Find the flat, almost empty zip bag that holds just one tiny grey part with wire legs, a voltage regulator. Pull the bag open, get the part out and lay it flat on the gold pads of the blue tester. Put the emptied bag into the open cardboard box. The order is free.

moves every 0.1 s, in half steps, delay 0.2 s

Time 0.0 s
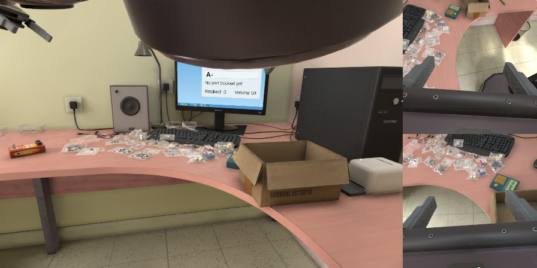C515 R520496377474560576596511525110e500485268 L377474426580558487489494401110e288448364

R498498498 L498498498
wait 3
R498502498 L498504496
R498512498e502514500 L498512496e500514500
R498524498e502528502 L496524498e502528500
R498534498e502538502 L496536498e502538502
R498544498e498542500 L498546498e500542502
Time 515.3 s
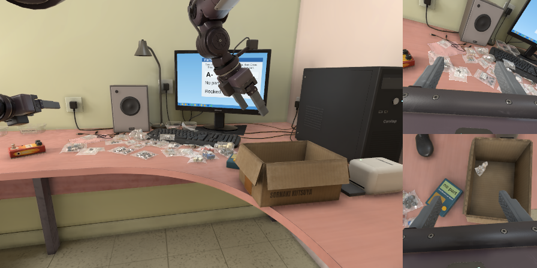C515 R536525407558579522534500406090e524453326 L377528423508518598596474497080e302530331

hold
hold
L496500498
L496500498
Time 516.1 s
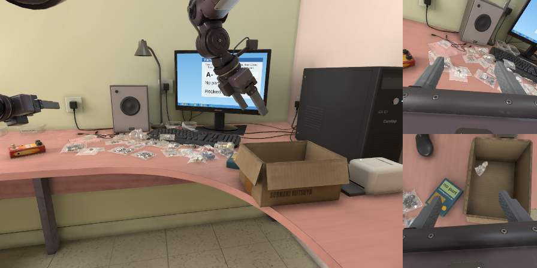C515 R536525406558579522534501406090e524453326 L377528423508518598596474497080e302530331

hold
hold
hold
hold
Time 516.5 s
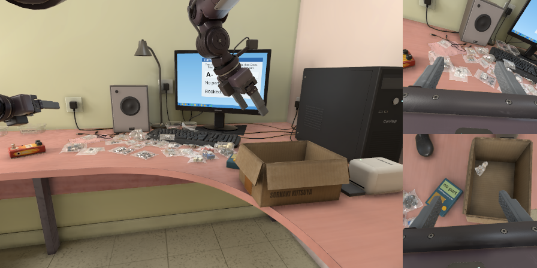C515 R536525407558579522534501406090e524453326 L377528423508518598596474497080e302530331

hold
hold
hold
hold
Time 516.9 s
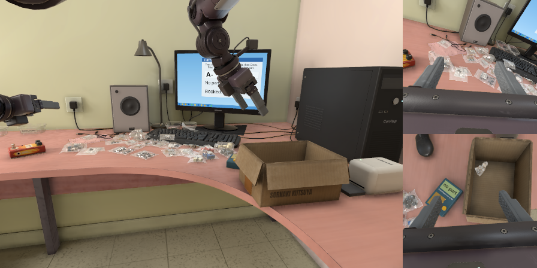C515 R536525406558579522534501406090e524453326 L377528423508518598596474497080e302530331

hold
hold
hold
hold
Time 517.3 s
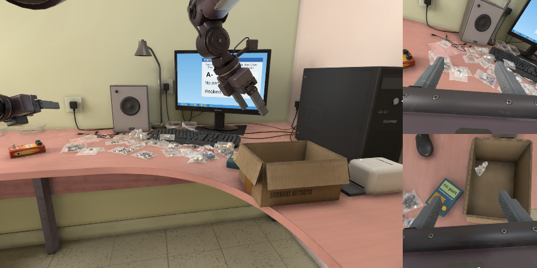C515 R536525406558579522534501406090e524453326 L377528423508518598596474497080e302530331

hold
hold
hold
hold
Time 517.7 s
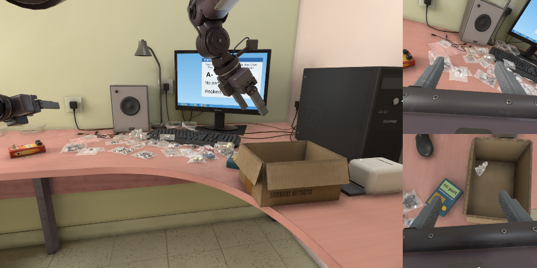C515 R536525406558579522534500406090e524453326 L377528423508518598596474497080e302530331

hold
hold
hold
hold
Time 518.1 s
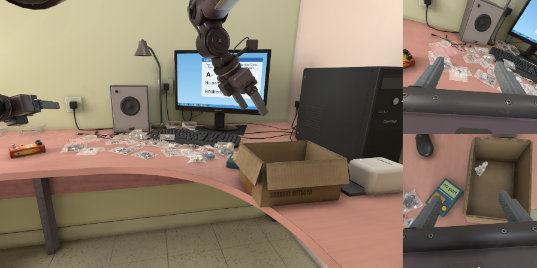C515 R536525406558579522534501406090e524453326 L377528423508518598596474497080e302530331

hold
hold
hold
hold
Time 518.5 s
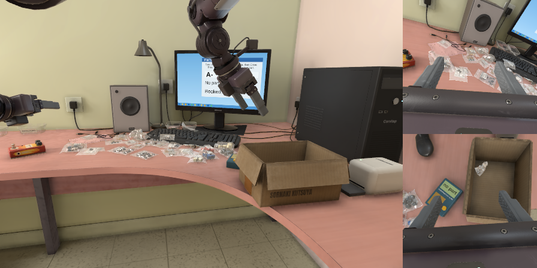C515 R536525406558579522534501406090e524453326 L377528423508518598596474497080e302530331

hold
hold
hold
hold
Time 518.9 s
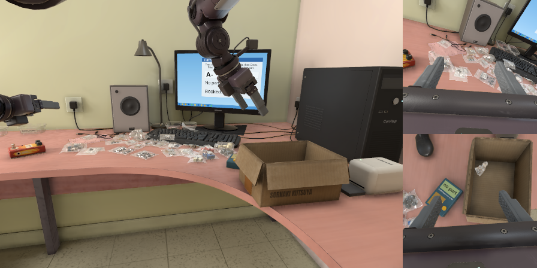C515 R536525406558579522534500406090e524453326 L377528423508518598596474497080e302530331

hold
hold
hold
hold
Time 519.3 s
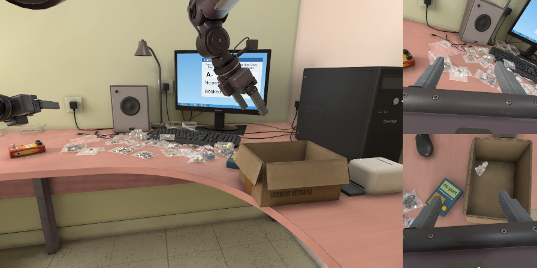C515 R536525406558579522534501406090e524453326 L377528423508518598596474497080e302530331

hold
hold
hold
hold
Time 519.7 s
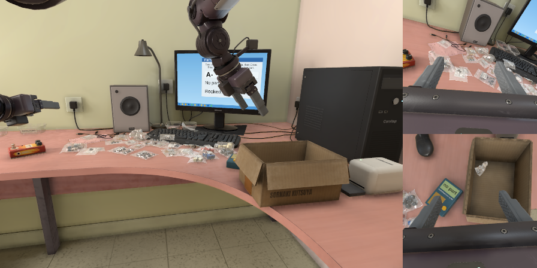C515 R536525406558579522534501406090e524453326 L377528423508518598596474497080e302530331

hold
hold
hold
hold
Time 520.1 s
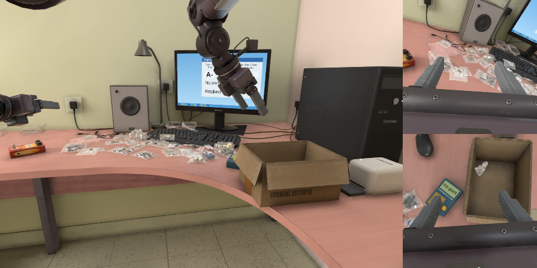C515 R536525406558579522534501406090e524453326 L377528423508518598596474497080e302530331

hold
hold
hold
hold
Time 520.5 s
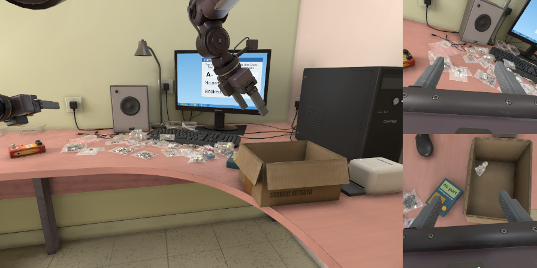C515 R536525406558579522534501406090e524453326 L377528423508518598596474497080e302530331

hold
hold
hold
hold
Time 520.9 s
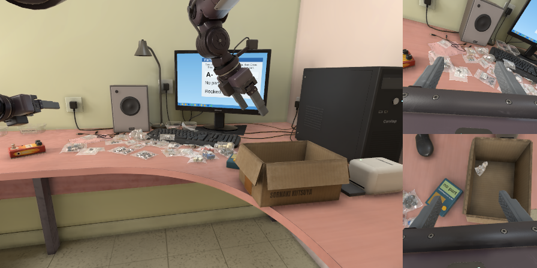C515 R536525406558579522534501406090e524453326 L377528423508518598596474497080e302530331

hold
hold
hold
hold
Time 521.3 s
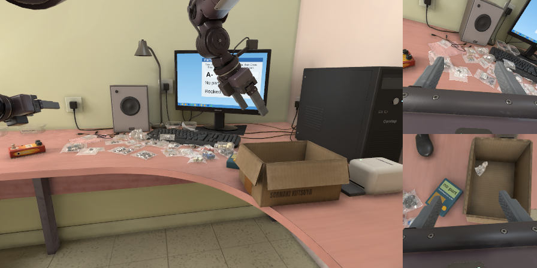C515 R536525406558579522534501406090e524453326 L377528423508518598596474497080e302530331

hold
hold
hold
hold
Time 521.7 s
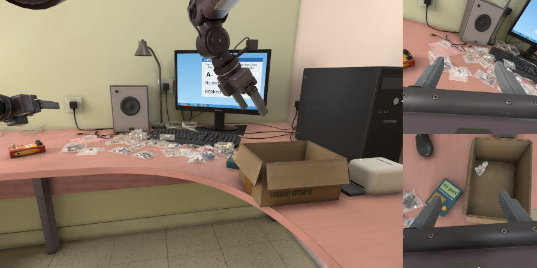C515 R536525406558579522534501406090e524453326 L377528423508518598596474497080e302530331

hold
hold
hold
hold
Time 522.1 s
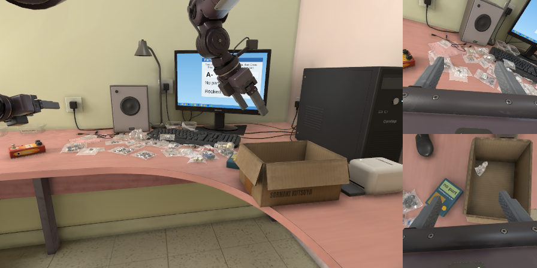C515 R536525406558579522534501406090e524453326 L377528423508518598596474497080e302530331

hold
hold
hold
hold
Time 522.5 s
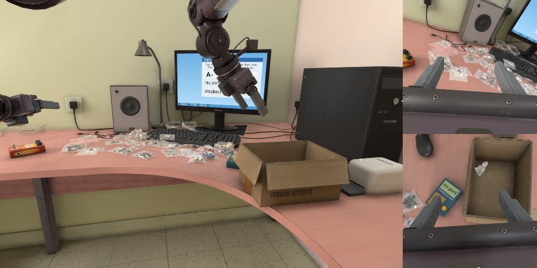C515 R536525406558579522534501406090e524453326 L377528423508518598596474497080e302530331

hold
hold
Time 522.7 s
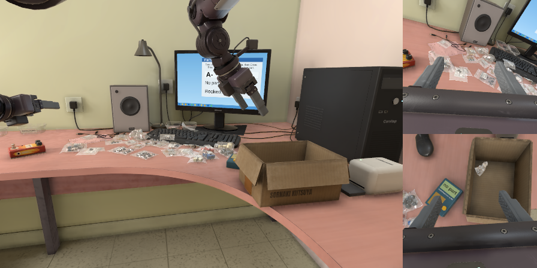C515 R536525406558579522534501406090e524453326 L377528423508518598596474497080e302530331

hold
hold
hold
hold
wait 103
done
